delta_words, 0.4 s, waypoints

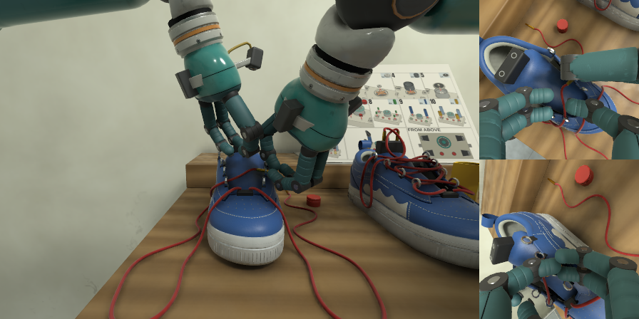R 53 75 310, -23 76 61, 51 63 -59, 0, tips 0 -7 128, 12 4 129, -12 5 130. L 3 46 309, 33 91 25, 47 7 -88, 12, tips 0 15 129, 12 -14 131, -12 -14 130. Base. Head 0 10. Camera 160, 0 17 98, 100 0 0

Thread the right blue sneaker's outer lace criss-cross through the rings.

R right 2 tipnear 1 cw 4 tipright 7t500502499i500500500m500498499 L left 7 up 7 away 3 tipaway 5 cw 7 tipright 13 open 1t500500500i500500500m500500500 B500500500 E501500
